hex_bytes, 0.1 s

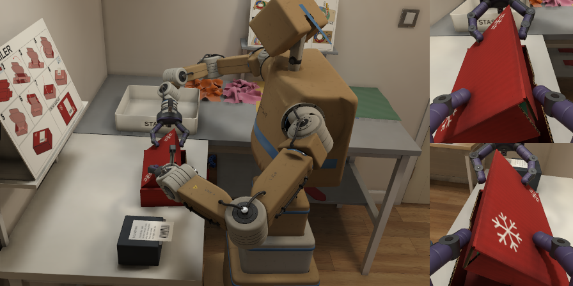R -115 755 1230, 9 41 -91, -99 -2 -11, 66, tips 0 -40 143, 0 42 143. L -101 755 1091, -11 42 90, 99 3 11, 67, tips 0 42 143, 0 -42 143. Base. Camera 1680, 3 52 86, 100 -6 0

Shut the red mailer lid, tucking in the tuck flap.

7BD7CE82179F7D673E9868008008008008008007BB82F8248567DB8C1799800800800800800800800800800
